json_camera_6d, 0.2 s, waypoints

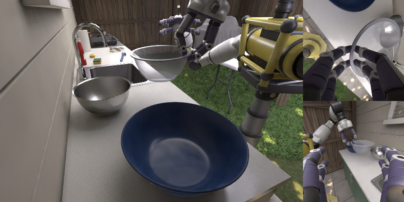R 174 -458 986, -10 56 -82, -99 -3 10, 202, tips 29 -117 235, 29 116 235, -29 116 235, -29 -116 235. L 154 -205 677, -32 79 52, -94 -33 -8, 0, tips 29 11 234, 29 -11 234, -29 -11 234, -29 11 234. Camera 427, -1 -86 -51
{"right": {"position": [0.174, -0.458, 0.986], "rotation": [-0.036, -0.826, -0.562, -0.995, -0.025, 0.102], "gripper": 0.202, "thumb": [0.029, -0.117, 0.235], "index": [0.029, 0.116, 0.235], "middle": [-0.029, 0.116, 0.235], "ring": [-0.029, -0.116, 0.235]}, "left": {"position": [0.154, -0.205, 0.677], "rotation": [-0.103, 0.513, -0.852, -0.941, -0.327, -0.084], "gripper": 0.000, "thumb": [0.029, 0.011, 0.234], "index": [0.029, -0.011, 0.234], "middle": [-0.029, -0.011, 0.234], "ring": [-0.029, 0.011, 0.234]}}

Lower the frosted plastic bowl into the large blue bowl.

{"right": {"position": [0.174, -0.458, 0.985], "rotation": [-0.036, -0.826, -0.563, -0.995, -0.024, 0.100], "gripper": 0.202, "thumb": [0.029, -0.117, 0.235], "index": [0.029, 0.116, 0.235], "middle": [-0.029, 0.116, 0.235], "ring": [-0.029, -0.116, 0.235]}, "left": {"position": [0.159, -0.177, 0.628], "rotation": [-0.007, 0.505, -0.863, -0.945, -0.287, -0.160], "gripper": 0.000, "thumb": [0.029, -0.010, 0.224], "index": [0.029, 0.020, 0.218], "middle": [-0.029, 0.020, 0.217], "ring": [-0.029, -0.020, 0.217]}}
